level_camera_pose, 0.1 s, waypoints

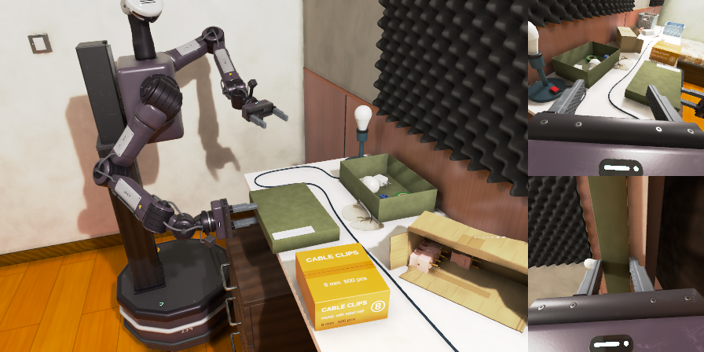R -71 616 987, 97 0 25, 0 100 1, 39. L 8 442 1311, 61 21 -76, -78 0 -63, 90. Camera 1388, -3 45 89, 100 7 0
R482654497597500525500600501039 L502611578561521424422500437090

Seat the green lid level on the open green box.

R483650497597500524500600501037 L502611578562522424423499437090
